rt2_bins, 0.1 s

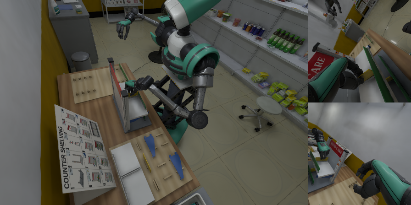R 300 -353 1090, 33 41 -85, 75 43 50, 24, tips 15 27 124, 24 66 125, 6 66 125, -10 41 66, -21 39 60. L 394 45 914, 29 -9 -95, -3 99 -11, 0, tips 15 -41 125, 23 -53 125, 7 -55 125, -10 -42 56, -22 -42 51. Base. Camera 606 669 1582, -36 -56 -75, -89 45 9

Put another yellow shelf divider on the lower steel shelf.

0 128 128 128 128 128 128 193 128 128 128 128 128 128 128 128 128 128 128 128 128 128 128 128 128 128 128 128 128 255 128 128 128 128 128 128 128 128 128 128 128 128 128 128 128 128 128 128
